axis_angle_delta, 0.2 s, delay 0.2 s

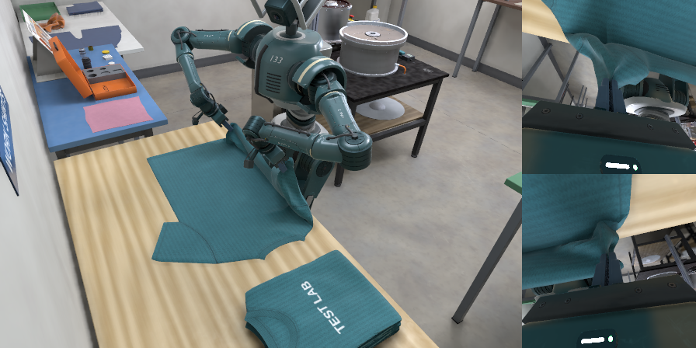R 183 -194 885, -58 1 -81, 0 -100 -1, 3. L 205 260 981, -50 0 -86, -1 -100 0, 3. Base. Camera 791 1113 1751, -40 -68 -61, -87 49 2

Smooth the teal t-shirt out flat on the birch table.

right position: -0.2 0.0 0.0; rotation: -0.66 0.13 0.74 0.1; gripper: 0.1
left position: -0.3 0.0 0.1; rotation: -0.15 0.57 -0.81 0.1; gripper: 0.0
base: 0.2 0.0 0.0
